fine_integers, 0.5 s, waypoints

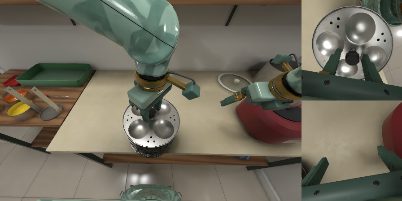R 430 -325 181, 38 0 -93, 1 -100 0, 110. L 371 -1 203, 1 0 -100, -77 64 -1, 46. Base. Camera 196 0 468, 64 1 -77, 1 -100 0
43024,-32493,18104,30800,141,6065,10967,37083,-57,20330,-13355,28392,-109,4594,0,0,0

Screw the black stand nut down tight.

43050,-32463,18097,30799,143,6058,11000,37109,204,20272,-13271,28435,-130,595,6,9,1
